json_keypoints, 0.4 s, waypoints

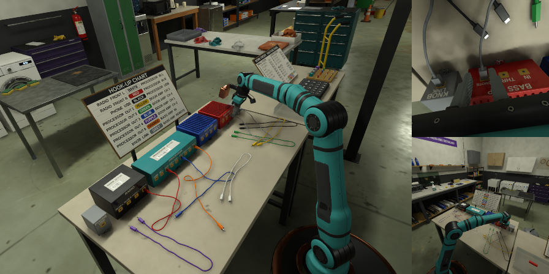R 613 -579 72, 27 -7 -96, 25 97 0, 30. Base. Camera 362 739 815, 27 -78 -57, -96 -29 -5
{"arm": {"points": [580.9, -570.7, 187.4, 607.1, -603.5, 72.3, 619.7, -555.4, 72.2]}, "base": [0.0, 0.0, 0.000]}

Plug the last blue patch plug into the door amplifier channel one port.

{"arm": {"points": [486.9, -610.0, 208.3, 512.7, -623.0, 89.9, 498.1, -583.6, 89.9]}, "base": [0.1, -0.1, 0.000]}
